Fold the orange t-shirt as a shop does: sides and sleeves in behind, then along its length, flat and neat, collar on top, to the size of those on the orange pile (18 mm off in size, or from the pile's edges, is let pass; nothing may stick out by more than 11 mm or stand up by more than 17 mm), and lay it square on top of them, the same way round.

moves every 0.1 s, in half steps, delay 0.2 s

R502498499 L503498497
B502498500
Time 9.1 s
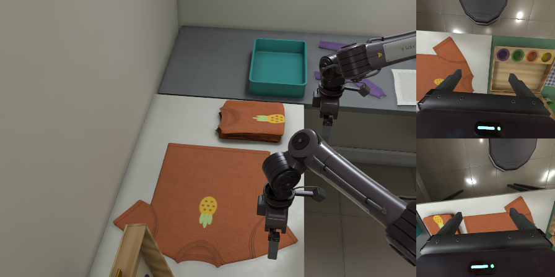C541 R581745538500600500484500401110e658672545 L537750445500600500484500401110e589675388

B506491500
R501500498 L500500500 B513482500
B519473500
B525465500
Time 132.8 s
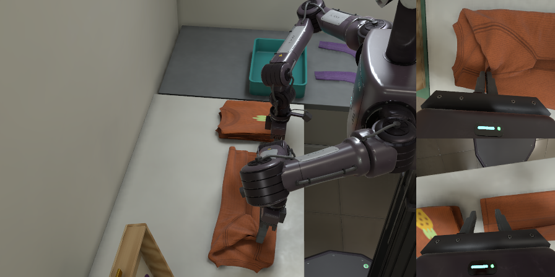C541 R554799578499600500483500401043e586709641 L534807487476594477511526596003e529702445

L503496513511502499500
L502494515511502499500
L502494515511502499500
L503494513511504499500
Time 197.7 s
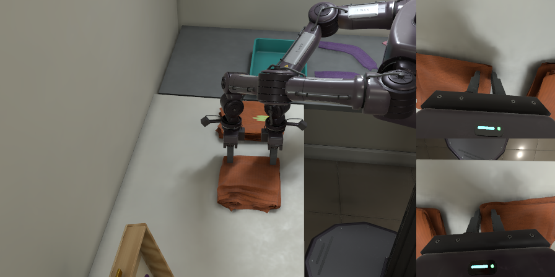C541 R552810573499599487494487401021e593708634 L515810575499599487506513599021e543700528

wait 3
R503502503502500499495 L502504501500500500494
hold
hold
L504504501502500501500
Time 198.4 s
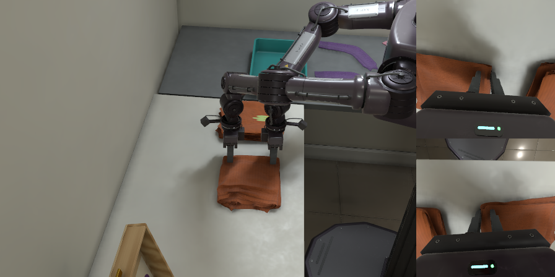C541 R552810573499599488494488401020e593708634 L515809575499599487506513599021e543700528

hold
L502504499
R504504501500500500496 L502504499500500500495
L502504499
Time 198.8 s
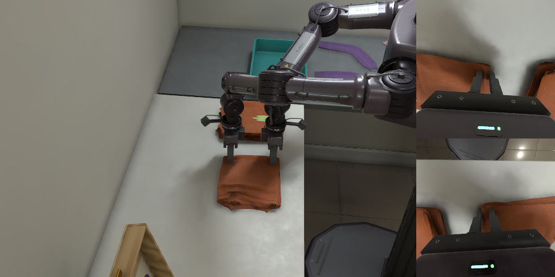C541 R552810573499599488494488401016e593708634 L515809576499599488506512599017e543699528

hold
R504502501500500500495 L502504499500500500495
hold
hold
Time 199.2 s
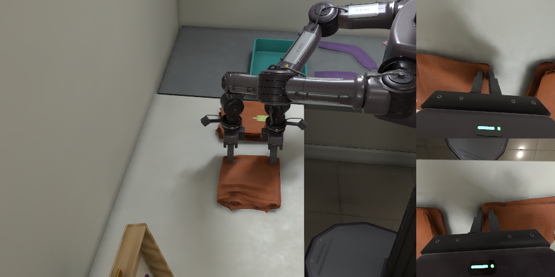C541 R552809573499599488494488401009e593708634 L516809576499599488506512599010e543699528

L501504498500500500495
L501504498500500500495
hold
hold
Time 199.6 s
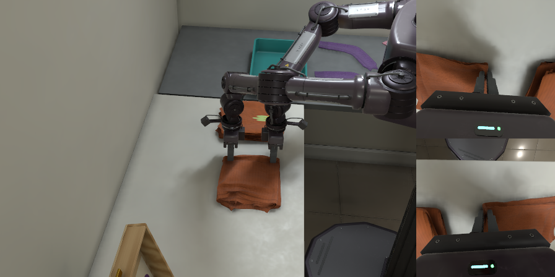C541 R552809573499599487494487401009e593708635 L516809575499599487506513599005e543699528

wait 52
R502488499502502499500 L501488498502500501500e499490498
R503474497 L501474496e499480489
R504468495502500499500 L502468494504500501500e494478484
R504464495 L504464493
R504456493502500501500 L505454491502500499500
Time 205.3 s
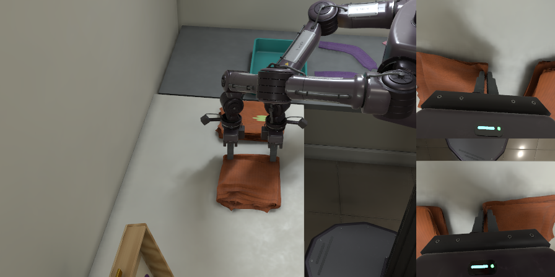C541 R552807573499599488494488401008e593707634 L515807575499599488506512599005e543697527

R504448493504500501500e494468492 L503446490502500499500
R502444492504500499500e492464485 L500444492504500501500
R503446490504500499500 L503446490
R503446490 L503446490502500499500
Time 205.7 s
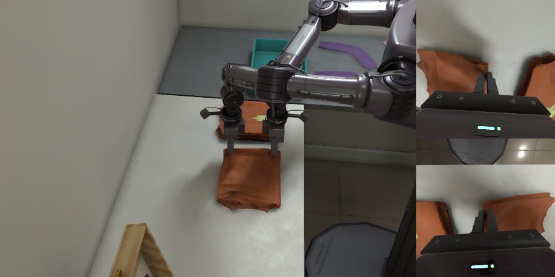C541 R552797571499600491494491401008e592701634 L515797573499600491506509599005e542691521

R503446490502500499500 L503446490502500499500
R502446492504500499500 L502444492504500499500
R503446490e498456485 L501444490
R503442490502500499500e499442479 L503444490502500501500
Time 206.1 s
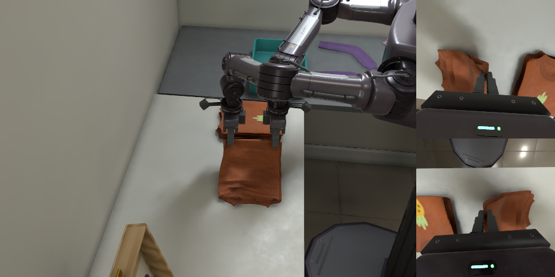C541 R551785569500600493494493400008e591695632 L515786571500600494506507600005e542684514

R503440490504500499500e501452482 L503442490502500501500
R503440490e503450480 L503440490504500499500
R502442492502500501500e506448479 L503438490e511464484
R502440492504500499500e508452477 L503438490502500501500e513456489
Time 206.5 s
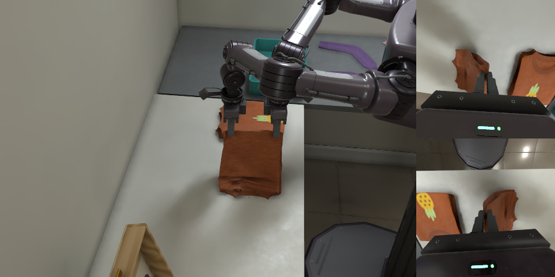C541 R551775567500600496494496400008e591684629 L515775569499600496506504600005e543678508

R503440490e509450474 L503440490504500501500e514462487
R503440490504500499500e513446475 L503440490504500499500e514466487
R504442493e516446473 L503442490e517462492
R504450495e515460481 L502450494e515468500
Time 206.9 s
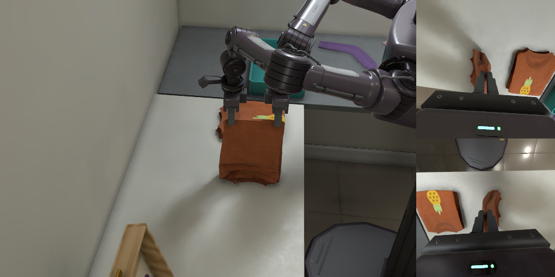C541 R551760564500600498494498400008e593672624 L515760567499600499506501600005e546669503

R502458499 L502458499500500500500e510480503
R502462499 L502460501e508484502
R502464501e509476490 L502464501e509478505
R504478499 L504478499e507484506
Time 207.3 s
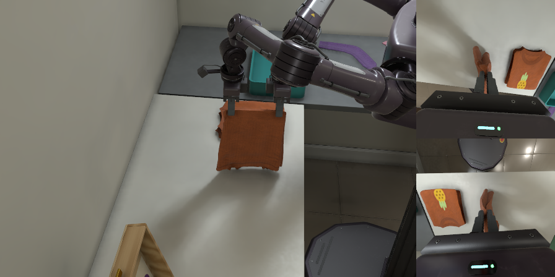C541 R551749563500600500494500400008e596663620 L515749565500600500506500600005e549662501

R504492499
hold
hold
hold
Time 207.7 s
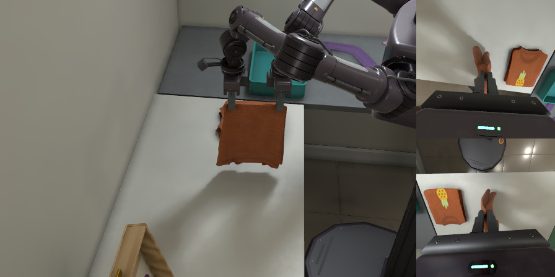C541 R551744563500600500494500400008e598659620 L515744565500600500506500600005e551659501

hold
hold
hold
L502498501
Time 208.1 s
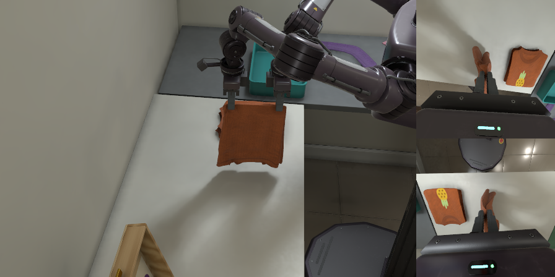C541 R551744563500600500494500400008e598659619 L515744565500600500506500600005e551659501

hold
hold
hold
hold
hold
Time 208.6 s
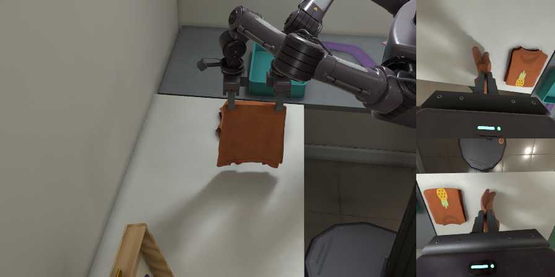C541 R551744563500600500494500400008e598660619 L515744565500600500506500600005e551659501

hold
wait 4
R495496517502494501500 L495496509502494501500
R487494534502486501500 L488492515502486501500
R482492543502484501500 L482492520502482501500
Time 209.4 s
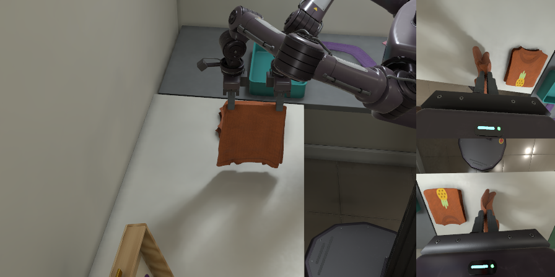C541 R551744563500600500494500400008e598660619 L515744565500600500506500600005e551659501

R482492545502482501500 L482492522502482501500
R481492547504480501500 L480492521504482501500
R479492548504478501500 L480490521504480501500
R476492551504478501500 L480490521504476501500
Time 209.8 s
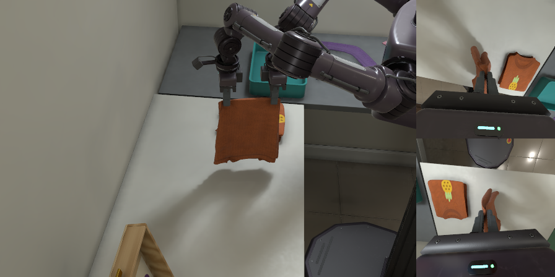C541 R547743571500600502506502400008e599658622 L511743569500600502494498600005e550660505

R473492553504478501500e506490500 L481492524504476501500
R472492557504476501500e507488498 L480494528504476501500
R471490561506474502500 L480492528505474504500
R471492562506474502500 L481492530505474504490
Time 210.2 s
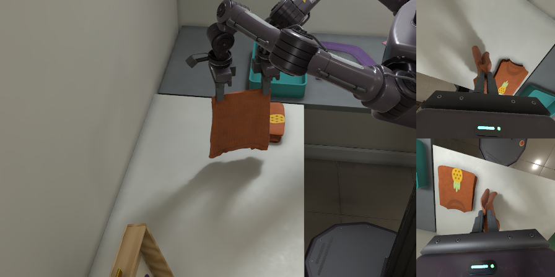C541 R541742582499600504522504403008e601656624 L505742573499600505477495597005e549661510

R469494560505474504500 L481492530506474502500
R469494562505472504500 L481494530505472504500
R466494565505472504500 L483496531505470504500
R466496565507472504500 L485496533507470504500
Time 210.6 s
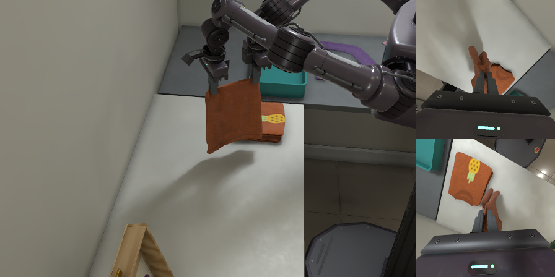C541 R533740595497600508541508409008e602654625 L500740580497600508459491591005e548663515

R466498563507470504500 L487496534507470504500
R467498561505470505500 L487496534505472505500
R467498561505472505500e489524518 L489496534505472505500
R466498563507472506500e486532521 L491500535507470506500
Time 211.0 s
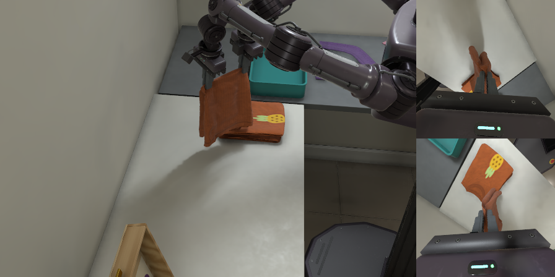C541 R524740609492599511560513421008e602654625 L496740587492599511440486579005e548665520

R465500561506472508500e487530519 L491500535506470508500
R466500557506472508500e489528516 L493498533506472508500
R468500556506472508500e489530518 L495498534504472507500
R469500554506472508500e488532520 L497500534504474507500
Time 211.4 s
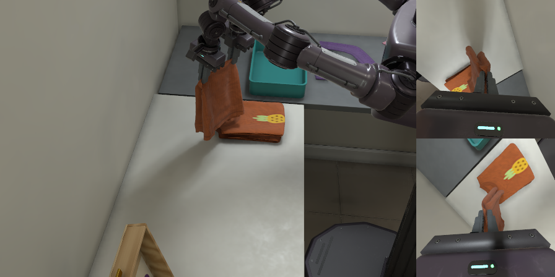C541 R517740621486598512573518435008e600658630 L493740594486598513426481565005e548667526

R469500552504474507500e489532516 L497500534504474507500
R472502550504476507500e492528512 L497500532504474507500
R473502545504476509500e492528514 L500502531504476507500
R474500543504478509500e491530512 L500502529504478509500
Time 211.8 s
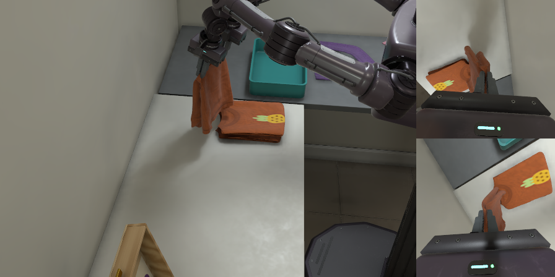C541 R508740634478597512585526455008e599663635 L491740602477597512415474545005e549669532

R475500539504478509500e490530508 L500500529504478509500
R476500535504480509500 L501500527504480507500
R480502534502482507500 L501502525502482507500
R482502528502482507500 L502504523502482507500
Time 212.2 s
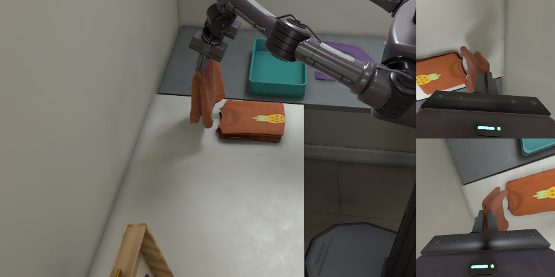C541 R501741644470595510590532471008e599668639 L490741610469595510410468529004e551670539

R485502525502484507500e489530501 L503502519500484506500
R494500515 L504500509501490504500
R501500504499498502500
hold
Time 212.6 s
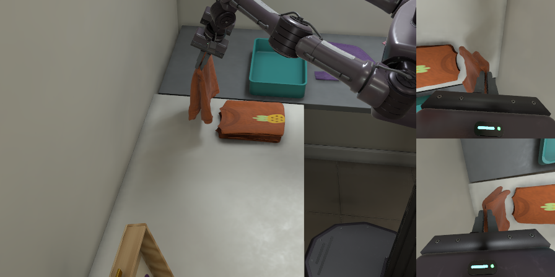C541 R496742651464593507592537484008e598671641 L489742615464593507409463517004e554673547

hold
R507498498
hold
hold
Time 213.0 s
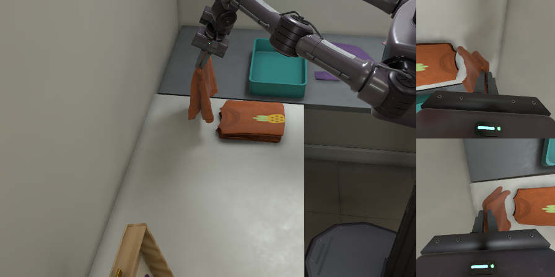C541 R495742651463593506591537485008e598672642 L489742616463593507409462515004e554673548

L506498493
hold
L504498495
hold
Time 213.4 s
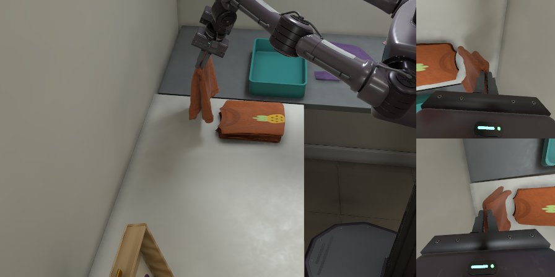C541 R495742652463593506591538485008e598672642 L489742616463593507409462515004e553673547

hold
hold
hold
hold
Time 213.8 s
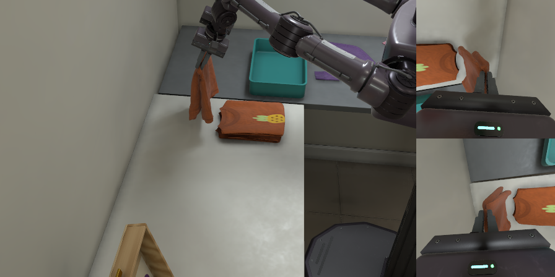C541 R495742652463593506591538485008e598672642 L489742615463593507409462515004e553673547

hold
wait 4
R505500497 L503500497
R507510498 L504510495
R507522498 L505522495
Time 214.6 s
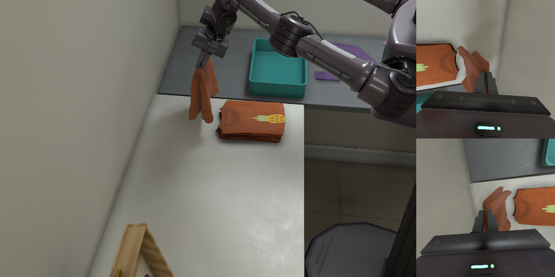C541 R495742652463593506591538485008e598672642 L489742615463593507409462515004e553673547

R507528498499500502500 L507528498499500502500
R509528498501500504500 L507528498
R515528498 L512528495501500502500
R519528497 L518526495501498502500
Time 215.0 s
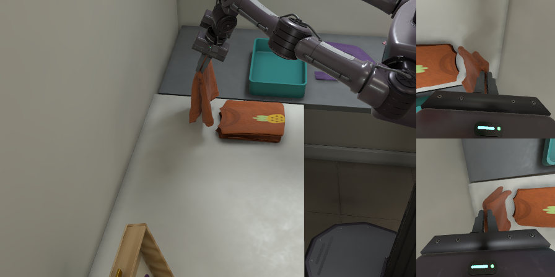C541 R495746651463593506591538485008e598674644 L490746615463593506409462516004e552674546

R527526493501500502500 L527524493501498504500
R538524492 L536522491e494502486
R541518495501500502500 L540518490501500502500
R541514493499500504500 L542514491
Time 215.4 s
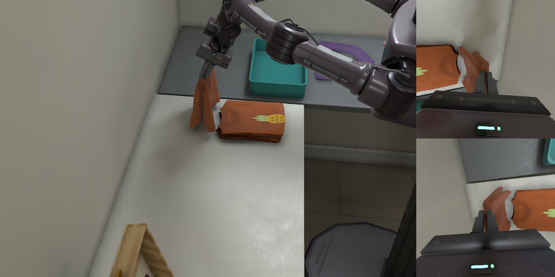C541 R499753651461592507590540485008e601675650 L493752615460592507410460515004e550676543

R544512491499500504500 L542512491501500502500
R544508491 L542510491
R542506491501500502500 L542508491499500504500
R542508491501500502500 L542508489
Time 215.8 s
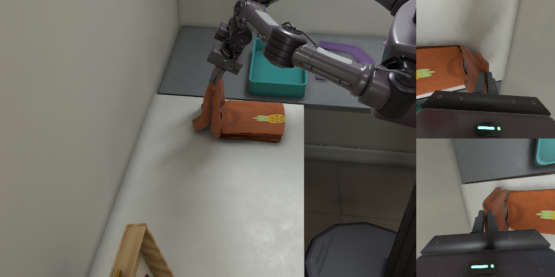C541 R506756650459591507590542485008e608674660 L500756613459591507410459515004e548676538

R543506493501500502500e523496521 L542506491501500502500
R541504493501500504500e523496521 L542504491501500502500
R539504492e520498518 L540504490501498504500
R538504492499500502500 L536504491501498504500
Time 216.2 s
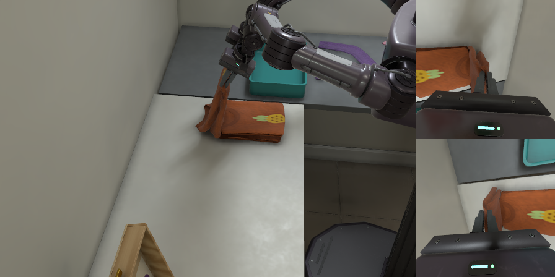C541 R515758648457590507589544485008e614672666 L509758612457590507411456515004e548675536

R535504493501500502500 L533504492e503496505
R529502493501500502500 L529502493499500502500e507486506
R518500495 L518500495e505490505
hold
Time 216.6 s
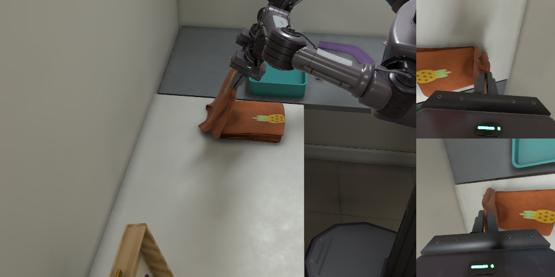C541 R524759647454589508587546485008e620672671 L518759610455589508412454515004e548674535

hold
hold
hold
hold
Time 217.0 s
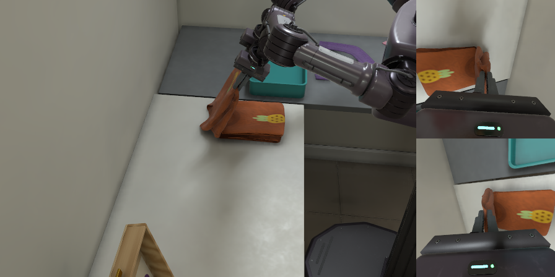C541 R527760646454588508587547485008e621671672 L520759610454588508413453515004e548673536

R503496497
R502498494
hold
hold
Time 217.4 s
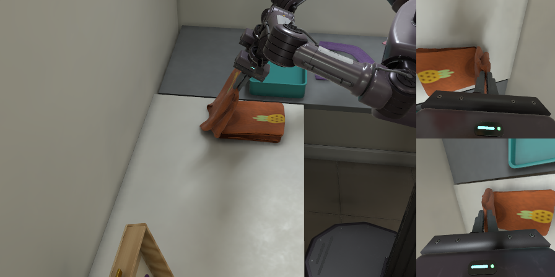C541 R527760646454588508587547485008e621671671 L520760610454589508413453515004e548673536

hold
hold
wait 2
R509502496499500502500 L509502496501500502500
R518506495 L518508495
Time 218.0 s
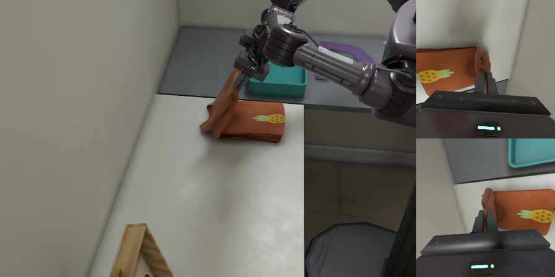C541 R526760646454588508587547485008e621671671 L520760610454589508413453515004e548673536

R524512494501500502500 L524512494
R526514495 L526514495501500502500e506496510
R529520493501500502500 L529518493e510488515
R531524492 L531522492501500502500e508496517
